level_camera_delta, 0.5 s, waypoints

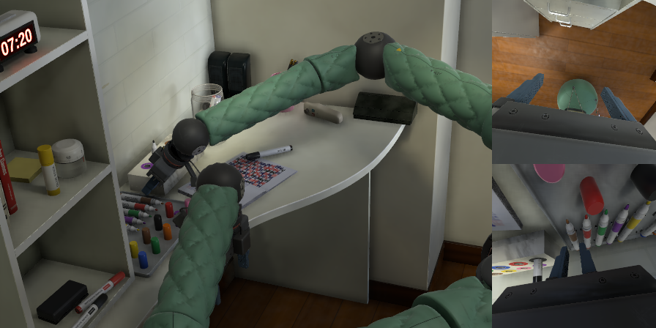R -308 962 1638, -59 77 25, -38 0 -92, 21. L -93 903 1168, 0 100 0, 45 0 90, 110. Base. Camera 1768, -3 49 87, 100 7 0

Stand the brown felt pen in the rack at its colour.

R472536511 L500500500 B500500500
